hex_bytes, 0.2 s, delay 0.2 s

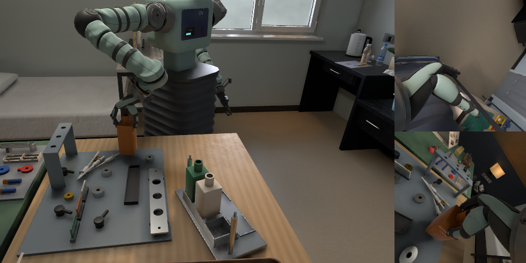R -223 447 860, 0 100 0, -100 0 7, 47, tips 13 10 105, 18 69 105, 3 69 105. L 214 657 1535, 25 10 -96, -23 -96 -16, 81, tips 13 10 103, 18 -89 104, 3 -90 105. Base. Camera 1469, 2 47 88, 100 -4 0

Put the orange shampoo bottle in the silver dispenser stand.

7087FF76B8008008009AD800800800800800800800800800800800800800800800000800800800800800800800800800800800800
